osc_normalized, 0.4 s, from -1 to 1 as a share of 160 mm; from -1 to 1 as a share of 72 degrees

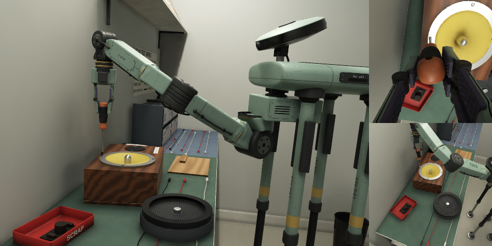R 789 -69 318, 0 0 -100, -100 -2 0, 31. Base. Camera 615 1114 462, -11 -98 -15, -99 10 7

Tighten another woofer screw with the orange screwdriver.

[-0.020, 0.005, -0.001, -0.003, -0.002, -0.682, 1.00, 0.000, 0.000, 0.000]
